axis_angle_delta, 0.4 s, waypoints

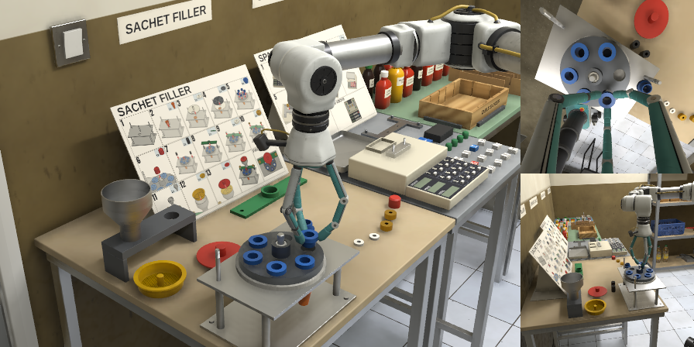R 472 -300 158, 0 0 -100, -50 -87 0, 26, tips 0 -19 199, 16 10 199, -19 11 199. Base. Camera 372 715 776, 16 -88 -44, -98 -18 -1

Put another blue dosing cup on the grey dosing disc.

position: 0.0 0.0 -0.4; gripper: 1.1; thumb: -0.1 1.2 -0.3; index: -1.9 -0.9 -0.7; middle: 2.0 -1.2 -0.8
base: 0.0 0.0 0.0
